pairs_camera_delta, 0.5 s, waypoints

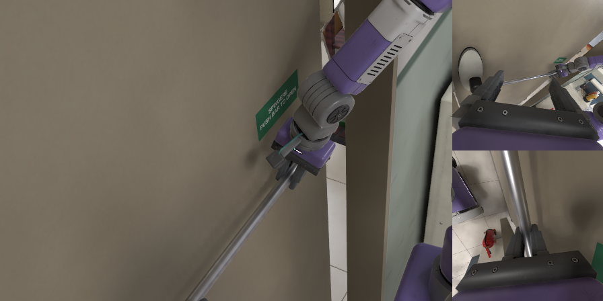R 118 49 1142, -18 59 79, -82 -53 21, 19. L -63 211 684, -19 -36 91, 84 -54 -4, 94. Camera 1868, -14 -74 -66

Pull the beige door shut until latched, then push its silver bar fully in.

R: position x=-35 y=-10 z=+22 rotation rx=+0.6 ry=+4.6 rz=+2.0 grip=-19 | L: position x=+2 y=+0 z=-2 rotation rx=+0.1 ry=-0.1 rz=+0.1
